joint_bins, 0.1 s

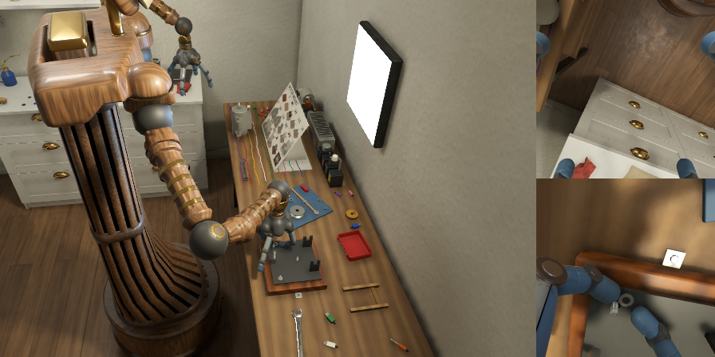R joints 85 71 -119 121 58 -77 88, 458 -399 863, 0 0 -100, 73 -69 0, 24, tips 0 -21 162, 146 0 157, 0 22 162, -146 0 158. L joints 107 124 -111 139 100 -52 83, 330 528 1127, 0 0 -100, -49 -87 0, 195, tips 0 110 179, 110 0 179, 0 -110 179, -110 0 179. Torso joints 448. Base. Camera 18 -1461 2166, 27 72 -64, 94 -33 2

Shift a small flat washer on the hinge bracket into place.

128 128 128 128 128 128 128 25 128 130 128 128 128 128 128 126 128 128 128 128 128 128 128 128 128 128 128 255 128 128 128 128 128 128 128 128 128 128 128 128 128 128 128 128
